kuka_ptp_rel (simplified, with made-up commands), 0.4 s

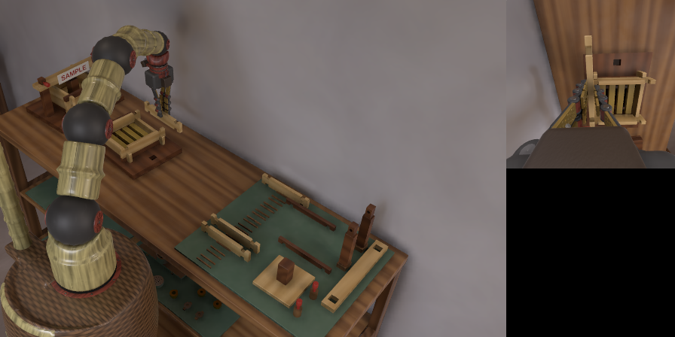R joints -32 43 19 56 -1 61 125, 681 399 969, 1 -1 -100, -100 6 -1, 11. Torso joints 249. Base. Camera -428 -868 2161, 60 45 -66, 64 -77 5

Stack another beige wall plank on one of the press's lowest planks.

PTP_REL {A1 -4.77, A2 8.24, A3 -3.65, A4 -8.31, A5 -0.20, A6 3.69, A7 5.11}
GRIP(6.6)
